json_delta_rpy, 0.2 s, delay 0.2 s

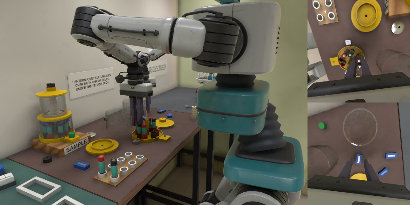R 502 -183 44, 0 0 -100, -42 -91 0, 42. L 411 12 56, 0 0 -100, 100 -1 0, 16. Base. Camera -83 740 367, 48 -84 -25, -87 -49 -2

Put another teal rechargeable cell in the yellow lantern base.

{"left": {"grip": 0.23}}
